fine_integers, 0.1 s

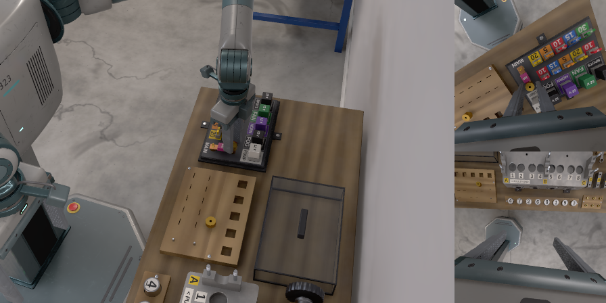R 382 -365 316, 0 0 -100, 0 -100 0, 128. L 531 191 35, 0 0 -100, 25 97 -1, 31. Camera 798 -664 1085, -20 60 -77, 95 32 0
38168,-36521,31624,-31408,10,26,12800,53098,19135,3544,-3961,-31153,77,3096

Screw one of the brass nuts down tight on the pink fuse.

38186,-36516,31607,-31401,17,47,12800,53094,19147,3524,6525,-30725,65,3096
